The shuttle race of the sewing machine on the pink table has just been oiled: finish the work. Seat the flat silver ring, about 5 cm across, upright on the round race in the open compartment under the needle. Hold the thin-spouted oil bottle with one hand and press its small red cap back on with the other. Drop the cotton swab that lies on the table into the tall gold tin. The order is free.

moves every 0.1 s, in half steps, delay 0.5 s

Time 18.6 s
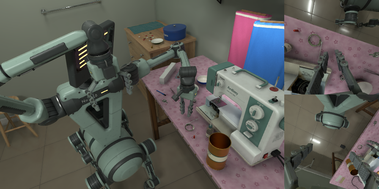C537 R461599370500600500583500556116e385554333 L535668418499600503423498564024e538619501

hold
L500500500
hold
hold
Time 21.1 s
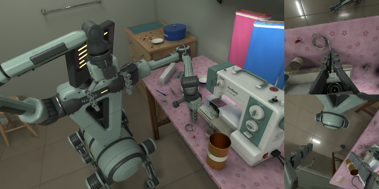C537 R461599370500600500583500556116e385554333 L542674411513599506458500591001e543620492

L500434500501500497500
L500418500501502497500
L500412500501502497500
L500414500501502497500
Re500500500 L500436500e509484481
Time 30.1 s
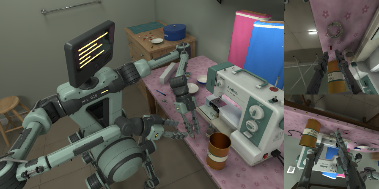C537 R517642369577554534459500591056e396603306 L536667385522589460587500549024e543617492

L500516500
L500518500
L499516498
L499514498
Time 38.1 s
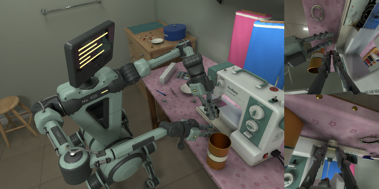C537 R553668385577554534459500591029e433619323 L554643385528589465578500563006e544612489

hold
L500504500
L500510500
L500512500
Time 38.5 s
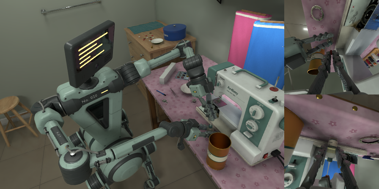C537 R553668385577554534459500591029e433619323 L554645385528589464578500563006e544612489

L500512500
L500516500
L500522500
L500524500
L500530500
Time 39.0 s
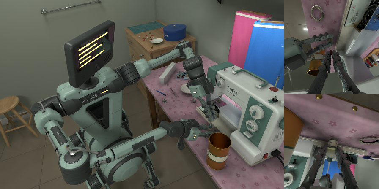C537 R553668385577554534459500591029e433619323 L554646385528589464578500563006e544613489

hold
hold
L502524499
L502520499
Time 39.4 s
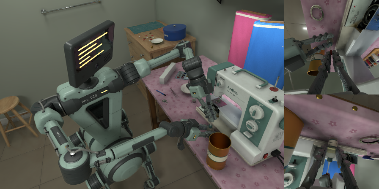C537 R553668385577554534459500591029e433619323 L554646385529588463578500563006e544613489

L500514500
L500508500
L500504500
L500498500
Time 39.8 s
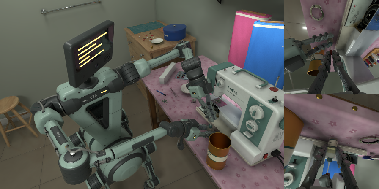C537 R553668385577554534459500591029e433619323 L554646385530588463578500563006e544613490

hold
hold
hold
R500502500500500500526 L500498500500500500518
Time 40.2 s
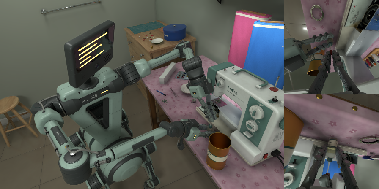C537 R553668385577554534459500591029e433619323 L554646385529589464578500563006e544613489

hold
hold
hold
hold
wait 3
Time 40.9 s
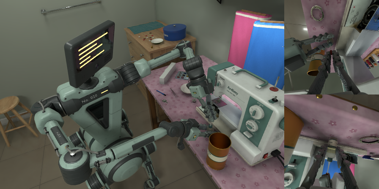C537 R553667385577554534459500591029e433619323 L554646385528589465578500563006e544613489

R491494495 L499496503
R475482490 L496488506
R458468480 L493478508
R442458474 L487472510
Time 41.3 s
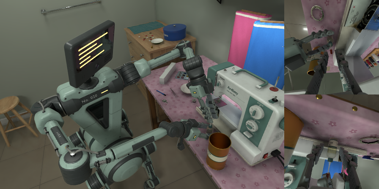C537 R553668385577554534459500591055e433619323 L554645385528589464578500563024e544612489

R430452469 L483470510
R425450467 L480472505
R420448462 L476478500
R415448460 L476480500
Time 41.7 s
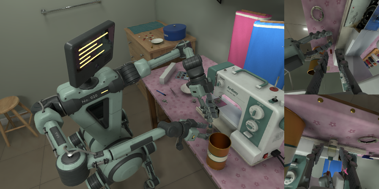C537 R549665383577554534459500591055e428617319 L553644386528589464578500563024e544612489

R412448459 L478482499
R412446459e399466477 L484486499
R412446457e395470483 L488492499
R410446458 L494496501
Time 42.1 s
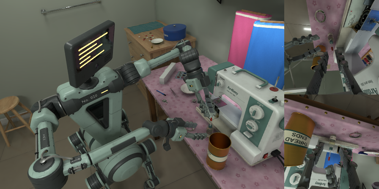C537 R534654376577554534460500592055e412609310 L550637388528589464578500563024e544611489

R425456467e412508491 L497498499
R450470479e447536491
R470482492501498502500e483590488
R478488490e503624488
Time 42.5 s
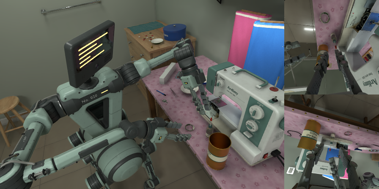C537 R515643367577554534460500592055e390602305 L545634387528589464578500563024e545609487

R487494486e505586496 L500500500e499496503
R497498493500502500500e502530499 Le498492501
Re500502500
hold
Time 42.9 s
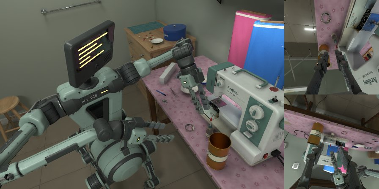C537 R501634361577554534460501591055e377611303 L545633387528589464578500563024e545609487

hold
hold
hold
hold
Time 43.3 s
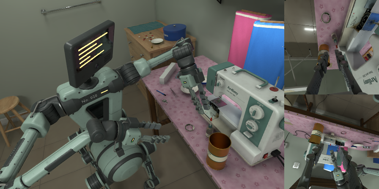C537 R498633359577555533460500592055e377622302 L545633387528589464578500563024e544608487

hold
L497500499
L497502499499500503500
L497502499498500505500
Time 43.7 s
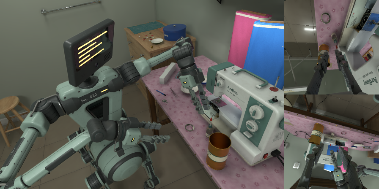C537 R498633359577554533460500592055e377622302 L545634387528589464578500563024e544607488

L497502499498498505500
L495504498495498504500e501514502
L493504499496498506500e503518501
L496504500496498506500
L496502500494498507500
L494502501495498509500e500516509
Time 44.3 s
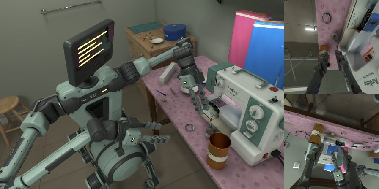C537 R498633359577555533460500592055e377622302 L544634387526589464578503563024e544608488

L495502503495498509500
L496502502495496509500
R500500500 L497500504493496510500
L498500505493496510500e495514513
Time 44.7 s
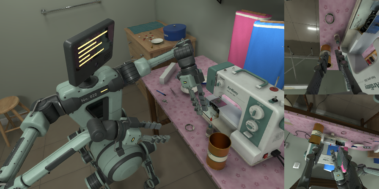C537 R498633359577555533460500592055e377622302 L543635387523589462577507564024e545610488

L499500507495494509500
L500500509495494509500
L501496511494494507500
L501496513496492506500
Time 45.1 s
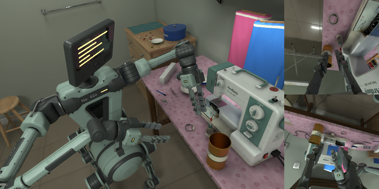C537 R498633359577555533460500592055e377622302 L542635387518589458574516565024e543613491

L501496511496492506500
L501494511496492506500e491502513
L501492513498494505500e493500512
L503492512498494505500e493502510
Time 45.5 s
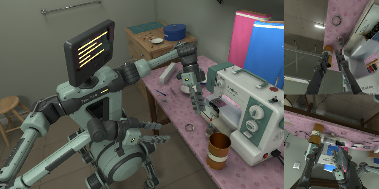C537 R498633359577555533460500592055e377622302 L542635389513588455570524567024e542616494

L502492510497494504500e494504507
L502490508499494503500e495500504
L500488509499494503500e498498501
L499488507499494503500e500500500
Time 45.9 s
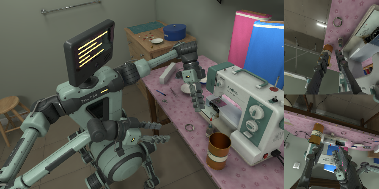C537 R498633359577554534460500592055e377622302 L542633392512588453565529571024e540617497

L497488504e501498497
L496488502500498500500e504496494
L496488500502496499500e505496491
L495490498e507496490
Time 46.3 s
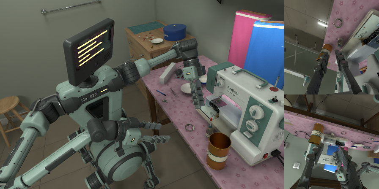C537 R498633359577554533460500592055e377621302 L542631394512587453561531573024e539617498

L492488497e507496492
L492490497e505494491
L490490493e506494489
L489492492e456390543
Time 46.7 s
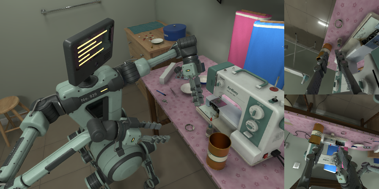C537 R498633359577555533460500592055e377622302 L542629395512587453558532575024e539617498

L490492493502502499500e454388544
L489492492e448374549
L490488493e445372552
L489490496e443370553
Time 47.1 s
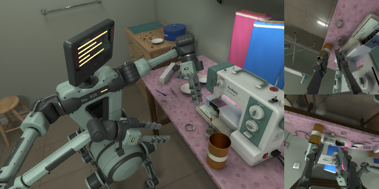C537 R498633359577555533460500592055e377622302 L540626394513588453557531576024e541616495

L489488494502500499500e440364552
L490486498499500498500e438368556
L492490502e437372558
L491488500e436370557
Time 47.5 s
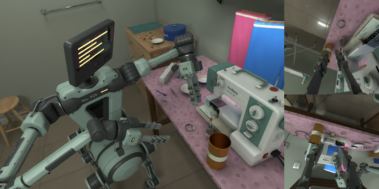C537 R498633359577555533460500592055e377622302 L538626393513588454558531575024e542614494

Le504494494
L495488503e434376562
Le433376564
Le432372563
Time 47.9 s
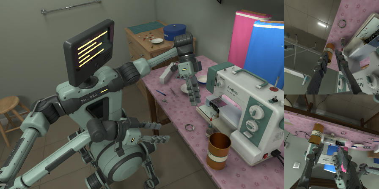C537 R498633359577555533460500592055e377622302 L537625391512588454559531575024e542612493

Le432370563
Le432370563
Le432370563
Le432370563
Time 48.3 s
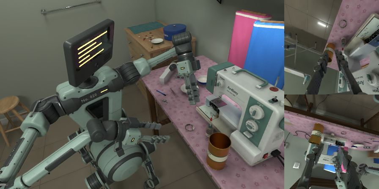C537 R498633359577555533460500592055e377622302 L536624391513588454559530575024e542612492

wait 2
L496502511
L491502524
L487502537
L484504545
L483506548
L483506548
